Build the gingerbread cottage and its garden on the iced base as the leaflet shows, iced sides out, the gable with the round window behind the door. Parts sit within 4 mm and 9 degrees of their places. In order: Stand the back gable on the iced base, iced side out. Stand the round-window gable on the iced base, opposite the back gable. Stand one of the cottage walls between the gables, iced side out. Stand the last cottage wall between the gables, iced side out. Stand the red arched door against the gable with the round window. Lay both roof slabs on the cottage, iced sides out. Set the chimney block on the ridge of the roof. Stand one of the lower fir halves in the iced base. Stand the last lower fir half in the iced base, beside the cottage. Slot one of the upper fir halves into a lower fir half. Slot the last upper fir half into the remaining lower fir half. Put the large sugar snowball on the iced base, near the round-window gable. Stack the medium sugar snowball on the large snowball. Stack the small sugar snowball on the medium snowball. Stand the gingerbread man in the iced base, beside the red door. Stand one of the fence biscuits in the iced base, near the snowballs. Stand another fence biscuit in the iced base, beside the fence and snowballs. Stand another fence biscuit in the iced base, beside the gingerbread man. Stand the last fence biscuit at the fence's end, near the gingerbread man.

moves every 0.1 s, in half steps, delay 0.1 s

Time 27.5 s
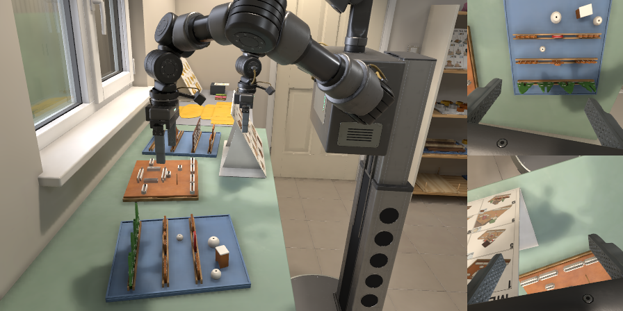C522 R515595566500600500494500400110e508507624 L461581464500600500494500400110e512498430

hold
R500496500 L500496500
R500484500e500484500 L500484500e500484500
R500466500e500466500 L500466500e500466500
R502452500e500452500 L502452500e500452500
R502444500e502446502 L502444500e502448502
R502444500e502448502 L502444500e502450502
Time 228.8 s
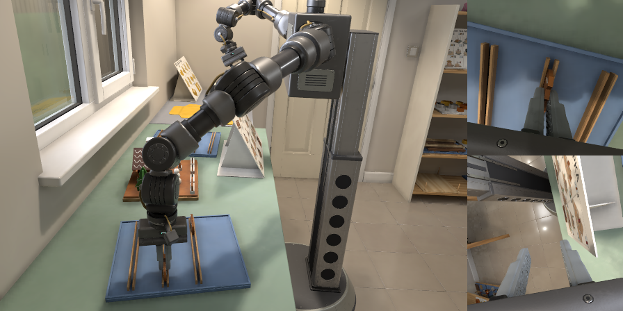C522 R516569675547584472413549504040e525487737 L464642430500600500402500482005e508537458

L503412546
L503414572e535436469
L504428590500502498500e524446480
L504446606
L504462612500502498500
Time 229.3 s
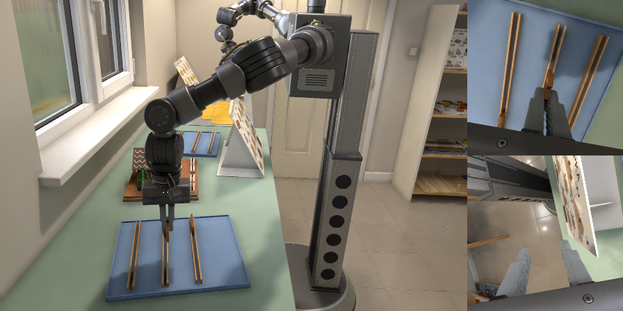C522 R516569675546584472413549504040e525487737 L464623446500600499402499483005e516522450

L504474616502502498500
L504480618502504498500
L504482618
L504484618
L504486618500502500500e455494527
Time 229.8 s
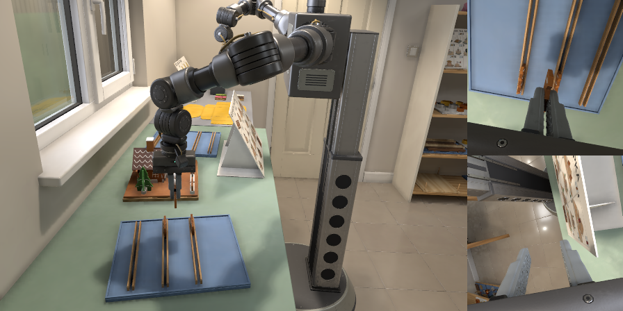C522 R516569675546584472413549504040e525487737 L465617474500600500401500485005e514519451

L504488620e447492537
L504488620502502500500e443494541
L504488620502502500500e439496547
L504490618e435498555
L504488618500502500500e433496565
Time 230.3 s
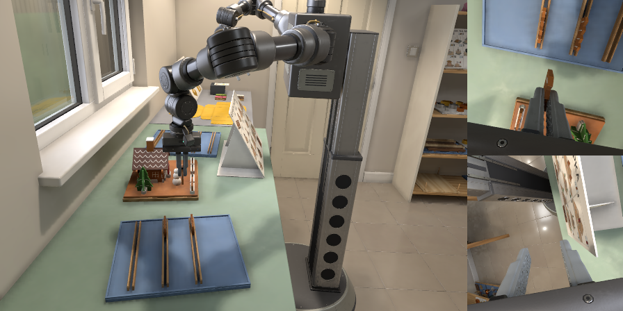C522 R516569675546584472413549504040e525487737 L466614504500600500401500486005e501518460

L504486618500504500500
L504488616
L504492618
L504500616502502498500
L504526608e446518593
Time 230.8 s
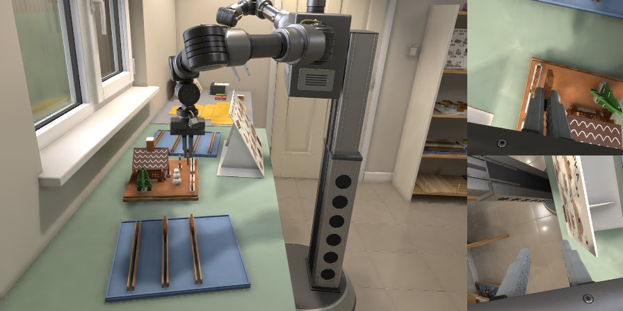C522 R516569675546584472413549504040e525487737 L467611533500600499401500488005e485517479

L502554594502502500500e456536589
L503580574
L503592558
L501588536
L502572524500502502500
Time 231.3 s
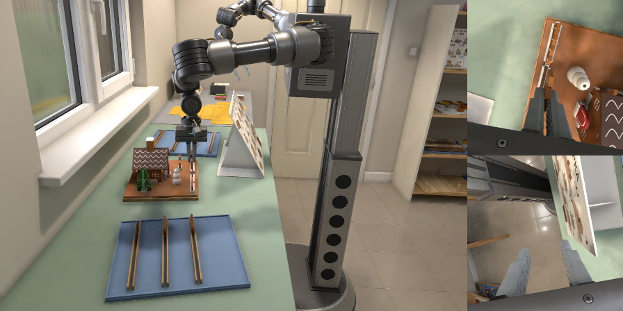C522 R516569675546584472413549504040e525487737 L467628554501600500401501489005e475528499

L500540510
hold
hold
hold
L500500500
L500504500
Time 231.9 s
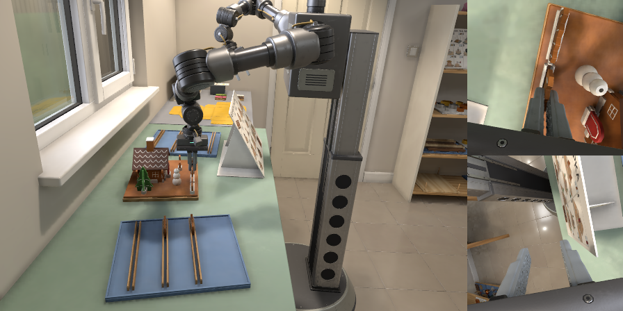C522 R516569675546584472413549504040e525487737 L467635556499600500401500490005e475535503

L500512500500500498500
L500518500
L502516500
L500514500
L500514500
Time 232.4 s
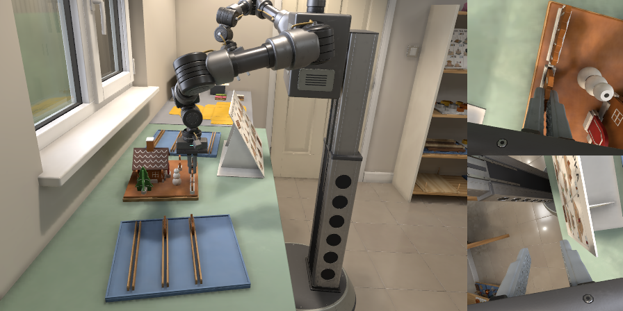C522 R516569675546584472413549504040e525487737 L467638556500600500401500490005e475537504

L500518500
L502518500
L500514500
hold
L500502500
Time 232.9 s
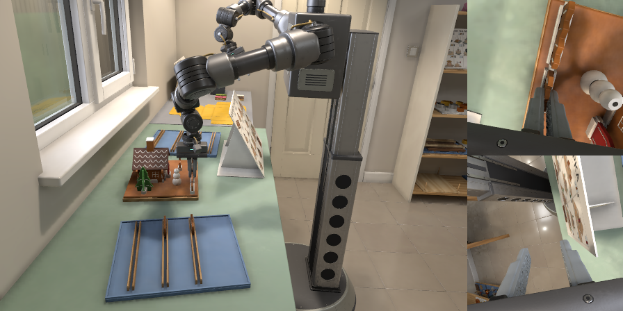C522 R516569675546584472413549504040e525487737 L467642556501600500401501490005e476540505

hold
hold
L500500498500500500519
hold
hold
hold
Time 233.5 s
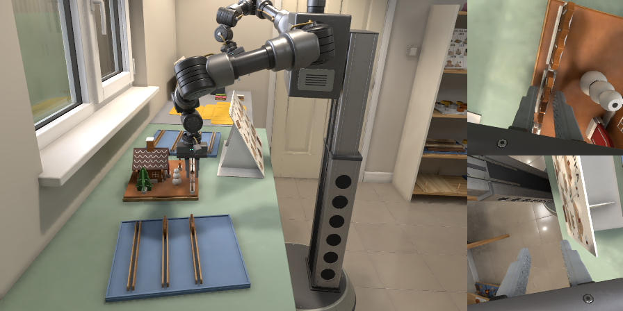C522 R516569675546584472413549504040e525487737 L467642555500600500401500490024e476540504

L500490500
L500474500
L500450494
L502430480500498500500e499446470
L505432454e507442450
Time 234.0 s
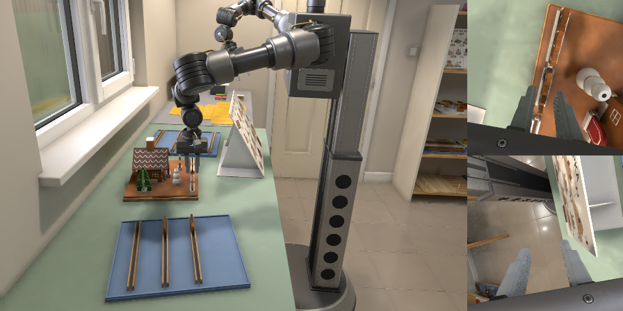C522 R516569675547584472413549504040e525487737 L467635555500600500401500490024e475537503

L510454420500498500500
L512476396500498498500
L512490388500496498500
L512496386500496500500
L512502386
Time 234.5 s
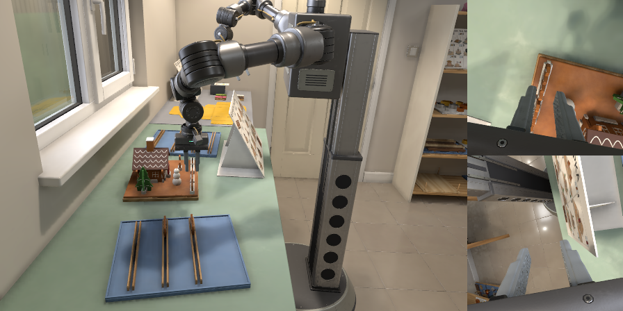C522 R516569675546584472413549504040e525487737 L470626533500600500401500487024e482528484

L512506388500498500500e562488419
L512510388500496500500
L512514390
L512518390500496500500
L512524392
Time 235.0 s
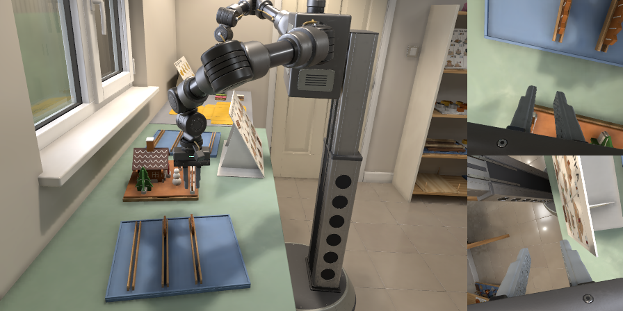C522 R516569675546584472413549504040e525487737 L473629505500600501401500485024e498526463

L512530392498496500500
L510532404
L507532424
L505524452
L504512478
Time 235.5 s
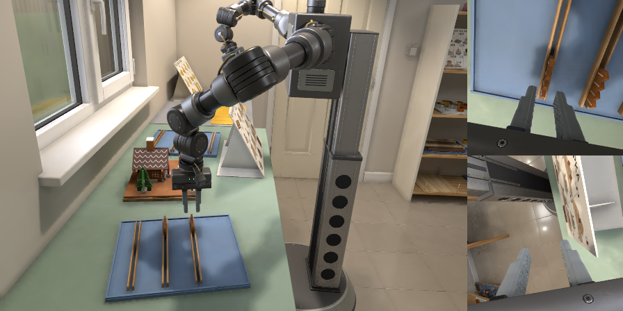C522 R516569675546584472413549504040e525487737 L475636482500600500401500483024e512528453

L500502496
hold
hold
L500520502500498500500e492504506
L500538502e486514512
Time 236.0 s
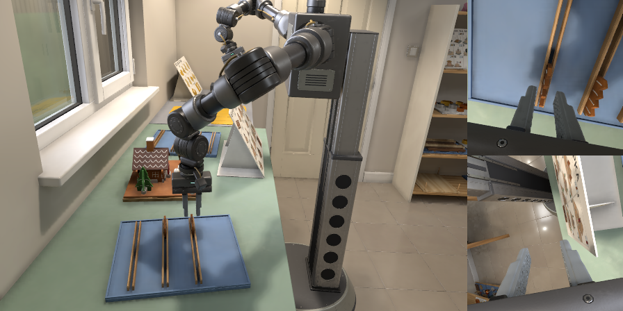C522 R516569675546584472413549504040e525487737 L475637481500600500401500483024e513528452

L500542502e490518510
L500532500e496516506
L500518500e496508504
hold
L500500500500500502500
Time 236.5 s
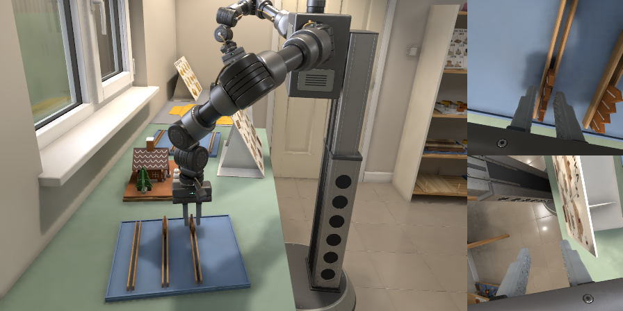C522 R516569675546584472413549504040e525487737 L475645481500600500402500482024e510532455

L500500500500500502476
L500500500500500500500
hold
hold
hold
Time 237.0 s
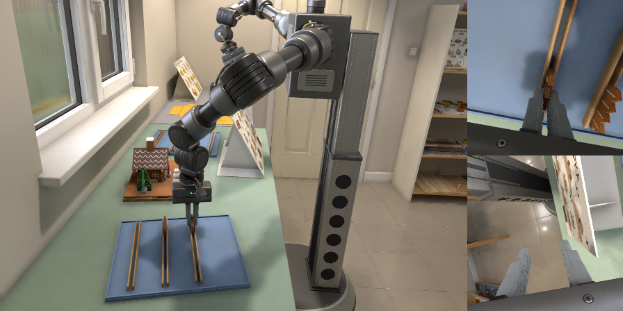C522 R516569675546584472413549504040e525487737 L475645481500600500402500482006e510532455

hold
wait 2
L500478500
L500456506
L497442532
L495444564500502500500
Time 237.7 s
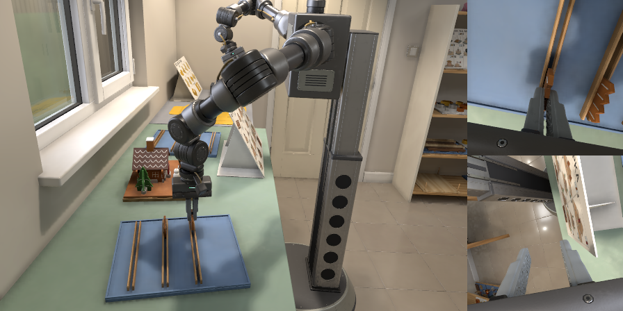C522 R516569675547584472413549504040e525487737 L475639482500600500402500482005e511530454

L490454590
L488466602e443492543
L488472606500502498500e435494553
L490472608e433490559
L490474608500504500500
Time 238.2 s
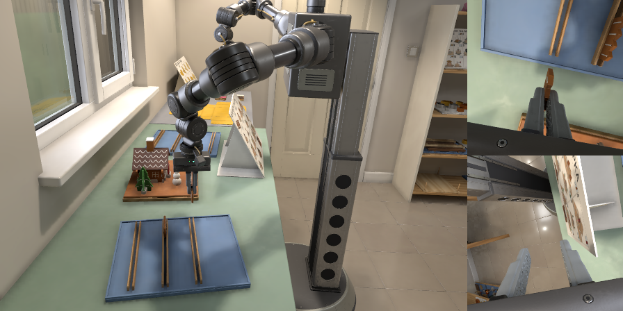C522 R516569675547584472413549504040e525487737 L473629505500600500401500484005e502526461

L490476610
L490482612500504500500
L488486612
L488490614
L490492610500502500500e444498597
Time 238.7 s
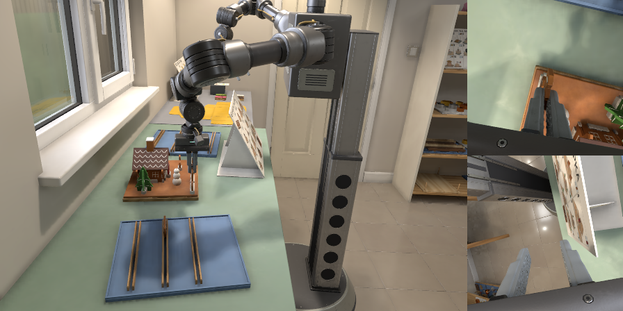C522 R516569675546584472413549504040e525487737 L470624532500600500401500486005e485526479

L490494612500504500500
L488496612
L488500612502502500500
L490506610502502500500
L490524602500504500500
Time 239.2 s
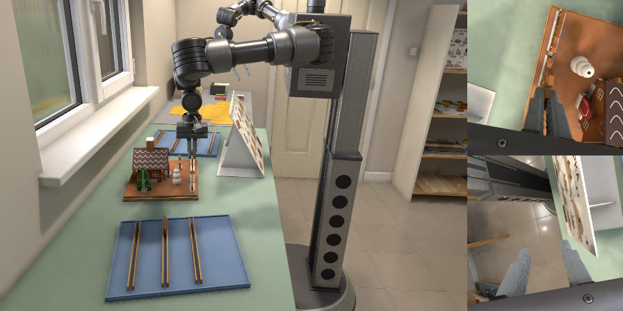C522 R516569675546584472413549504040e525487737 L467624560500600500401500488005e474528504

L490544592
L493552570
L495548546e499528554
L498528522e502516524
Le500504510
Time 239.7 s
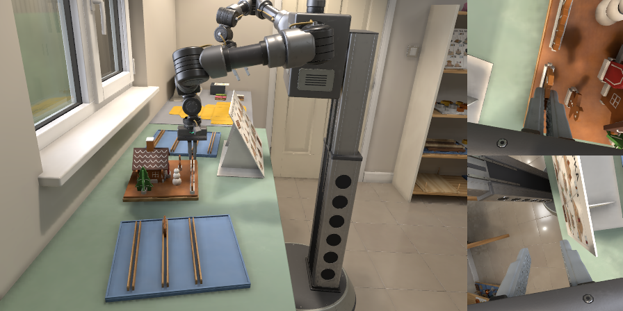C522 R516569675546584472413549504040e525487737 L465634578500600499401500490005e471535525

L500500500
hold
L500500500
L500504500
L500514500
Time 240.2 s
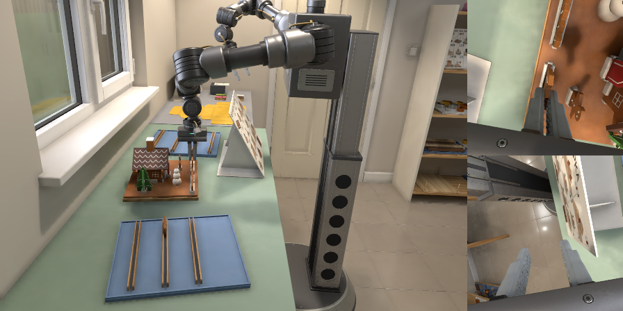C522 R516569675546584472413549504040e525487737 L465635579500600500401500490005e471536526

L502518500
L502518500
L500514500
L500516498
L500516498
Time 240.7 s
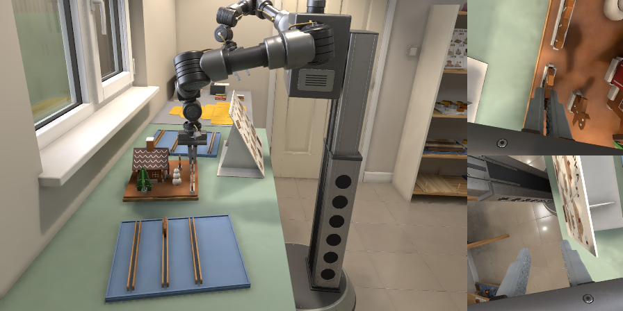C522 R516569675546584472413549504040e525487737 L465639579500600500401500490005e471539527

L500518500502500500500
L500514500
hold
hold
L500502500500500500519
hold
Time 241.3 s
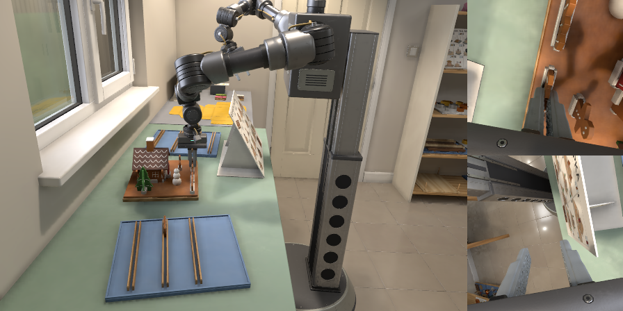C522 R516569675546584472413549504040e525487737 L465641579500600500401500490005e472541527

hold
hold
L500500498
hold
L500496500
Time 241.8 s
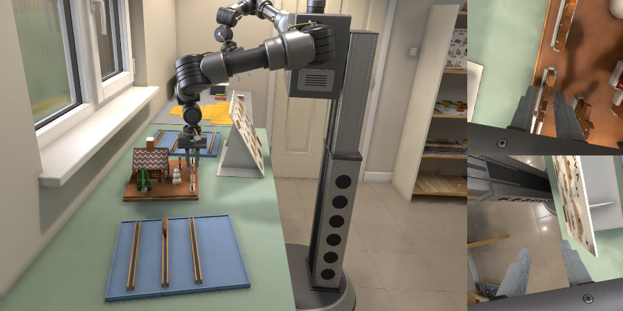C522 R516569675546584472413549504040e525487737 L465642579500600500401500490024e472541527

L500480500
L500458498
L498434484502500500500
L497422464504500500500
L493434432506498500500
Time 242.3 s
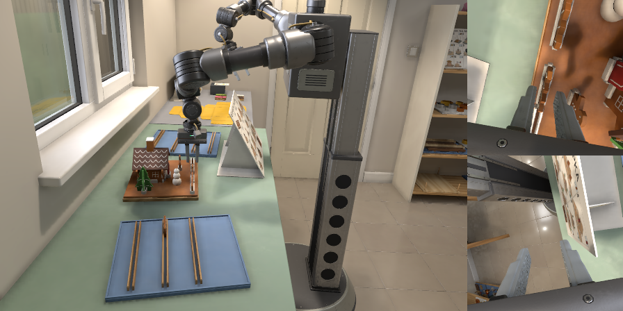C522 R516569675547584472413549504040e525487737 L465635578500600501401500490024e471537524

L492458404508498500500e518464382
L490478386510498500500e530474373
L490484382512498500500e542478369
L490490384512498500500
L490496384512498500500
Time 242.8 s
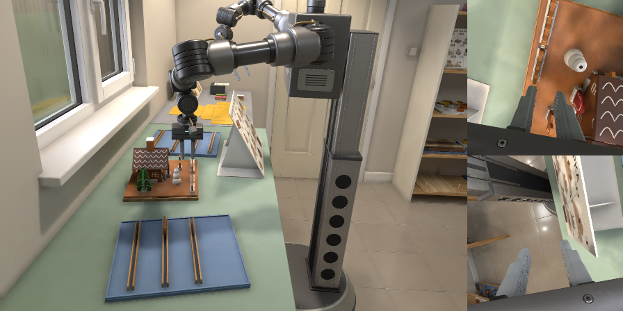C522 R516569675546584472413549504040e525487737 L463624555499600508401500488024e476528497

L490506386512498500500
L490514384512496502500
L490518384510496502500e570502413
L490518384510498502500e567500425
L490518386510498502500e561496437
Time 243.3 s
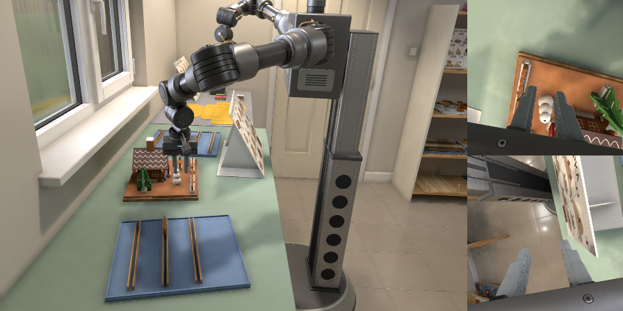C522 R516569675546584472413549504040e525487737 L460625526498598518401500486024e493528470

L490518386512498502500
L488516386512496502500
L488516386510496502500
L488520384510498502500
L490524390510498502500
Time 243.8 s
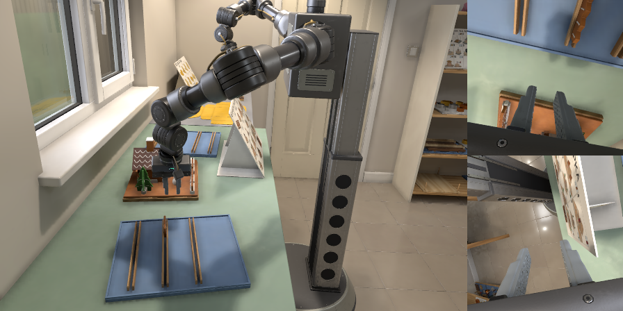C522 R516569675546584472413549504040e525487737 L457630498496596527401500484024e507528457

L492528408508498502500
L493528434506498502500
L497520464
L498508486
hold
